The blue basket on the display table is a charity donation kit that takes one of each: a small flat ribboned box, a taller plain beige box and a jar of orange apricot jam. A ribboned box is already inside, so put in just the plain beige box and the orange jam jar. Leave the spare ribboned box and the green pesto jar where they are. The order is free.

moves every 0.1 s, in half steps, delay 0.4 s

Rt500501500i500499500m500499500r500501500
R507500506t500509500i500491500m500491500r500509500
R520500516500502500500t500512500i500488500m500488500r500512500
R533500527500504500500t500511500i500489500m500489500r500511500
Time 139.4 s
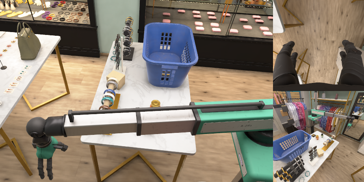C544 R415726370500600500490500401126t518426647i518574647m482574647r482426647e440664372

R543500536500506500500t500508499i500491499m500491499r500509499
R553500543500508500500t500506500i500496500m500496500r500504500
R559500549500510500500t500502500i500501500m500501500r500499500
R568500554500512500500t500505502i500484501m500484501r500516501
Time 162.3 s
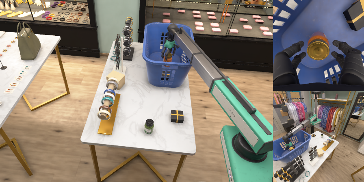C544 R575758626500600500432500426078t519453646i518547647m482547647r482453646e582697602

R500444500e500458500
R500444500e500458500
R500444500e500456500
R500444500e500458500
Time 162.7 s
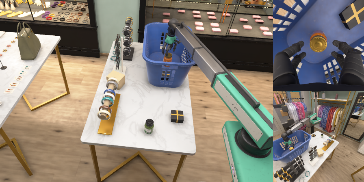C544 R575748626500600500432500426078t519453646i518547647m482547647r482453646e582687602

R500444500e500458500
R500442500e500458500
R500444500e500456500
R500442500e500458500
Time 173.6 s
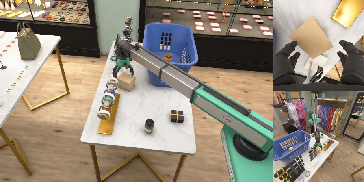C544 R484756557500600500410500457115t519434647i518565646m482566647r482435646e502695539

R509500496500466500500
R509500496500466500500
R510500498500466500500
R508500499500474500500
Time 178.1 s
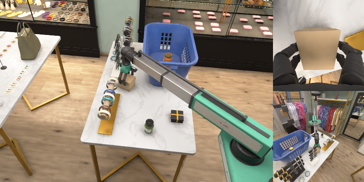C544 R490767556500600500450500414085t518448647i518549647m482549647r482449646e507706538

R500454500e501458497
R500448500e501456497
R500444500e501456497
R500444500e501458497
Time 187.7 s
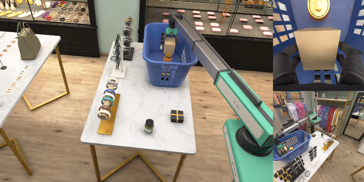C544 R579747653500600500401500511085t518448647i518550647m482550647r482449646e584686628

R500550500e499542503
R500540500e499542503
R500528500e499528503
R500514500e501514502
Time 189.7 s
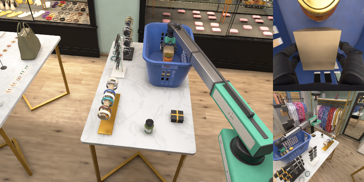C544 R579766653500600500401500511091t518446646i518552646m482552647r482446646e584705628

hold
hold
hold
hold
hold
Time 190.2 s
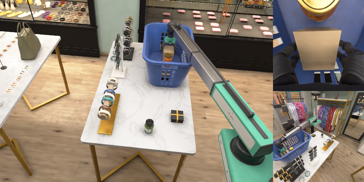C544 R579766653500600500401500511103t518440647i518559647m482559647r482440646e584705628

R500494500
R500484500e500484500
R500474500e500474500
R500466500e500466500
R500458500e500460500
R500448500e500458500
R500444500e500456500
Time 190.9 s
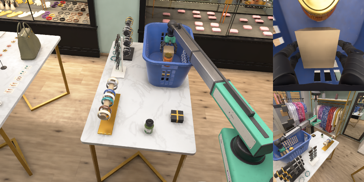C544 R579764653500600500401500511104t518440647i518559647m482559647r482440646e584703628

R500444500e500456500
R500444500e500458500
R500444500e500458500
R500442500e500458500
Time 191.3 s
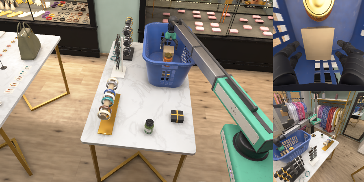C544 R579755653500600500401500511104t518440647i518559647m482559647r482440646e584695628

R500442500e500458500
R500444500e500458500
R500444500e500458500
R500444500e500458500
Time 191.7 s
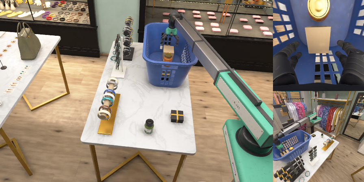C544 R579745653500600500401500511104t518440647i518559647m482559647r482440646e584685628

R500444500e500458500
R500442500e500456500
R500444500e500456500
R500444500e500458500
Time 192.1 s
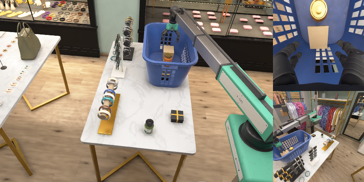C544 R579735653500600500401500511104t518440647i518559647m482559647r482440646e584675628

R500444500e500458500
R500444500e500458500
R500442500e500458500
R500444500e500456500
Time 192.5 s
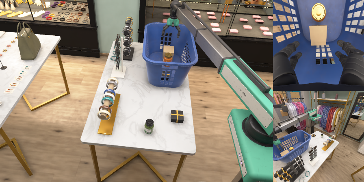C544 R579725653500600500401500511104t518440647i518559647m482559647r482440646e584665628

R500448500e500458500
R500454500e500458500
R500466500e500466500
R500482500e500482500
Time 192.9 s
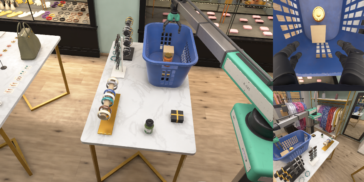C544 R579714653500600500401500511104t518440647i518559647m482559647r482440646e584652628

hold
hold
R500500500
hold
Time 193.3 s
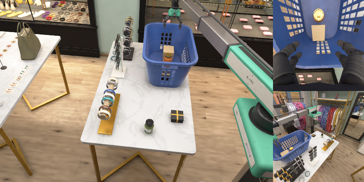C544 R579707653500600500401500511104t518440647i518559647m482559647r482440646e584646628

hold
hold
hold
hold
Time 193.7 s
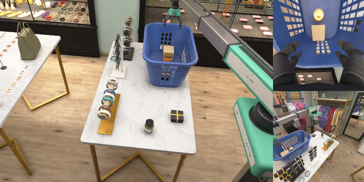C544 R579707653500600500401500511104t518440647i518559647m482559647r482440646e584645628

hold
hold
hold
hold
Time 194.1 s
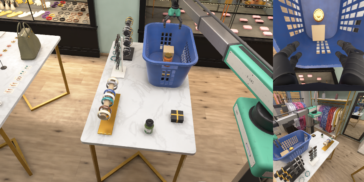C544 R579707653500600500401500511104t518440647i518559647m482559647r482440646e584645628

done
